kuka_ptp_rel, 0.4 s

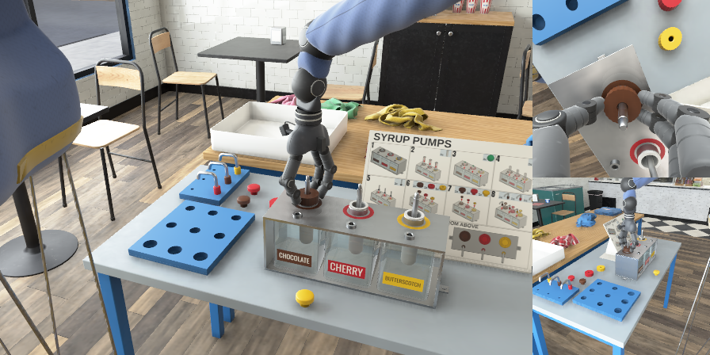R joints 77 72 -106 116 -66 -16 167, 541 -480 178, -1 0 -100, 81 -58 0, 46, tips 0 -35 176, 15 34 178, -15 34 178. Torso joints 926. Base. Camera -485 -648 727, 87 23 -44, 24 -97 -2

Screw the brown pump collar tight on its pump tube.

PTP_REL {A1 -0.01, A2 -0.03, A3 0.01, A4 0.03, A5 0.01, A6 -0.04, A7 -0.67}
GRIP(45.7)
SET_thumb({thumb_x 0.0, thumb_y -19.8, thumb_z 5.5})
SET_index({index_x 0.0, index_y 16.9, index_z 4.0})
SET_middle({middle_x 0.0, middle_y 16.9, middle_z 3.8})
